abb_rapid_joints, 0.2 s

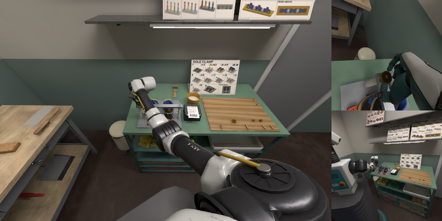R joints 51 -1 54 11 -70 -20, 688 -193 155, 1 -1 -100, 94 33 1, 20, tips 18 23 107, 18 72 108, 6 45 70, -10 42 62, -22 41 56. Torso joints 455. Base. Head -30 45. Camera 64 -44 710, 61 -35 -71, -50 -87 0
MoveAbsJ [51.0,-0.5,54.4,11.0,-69.7,-19.7], vmax, fine, tool0;
g_MoveTo 19.9;
Set_thumb [18.1,23.2,106.6];
Set_index [18.4,71.6,108.2];
Set_middle [6.4,44.5,69.6];
Set_ring [-9.7,42.1,61.9];
Set_little [-21.5,40.9,55.7];
Set_torso [454.6];
Set_base [0.0,0.0,0.0];
Set_head [-30.0,44.9];

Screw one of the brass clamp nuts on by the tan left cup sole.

g_MoveTo 17.4;
Set_thumb [6.1,25.2,106.6];
Set_index [30.4,68.6,108.2];
Set_middle [6.5,44.5,68.9];
Set_ring [-9.8,42.1,62.0];
Set_little [-21.3,40.9,55.7];
Set_base [0.1,0.1,0.0];
Set_head [-29.9,44.9];
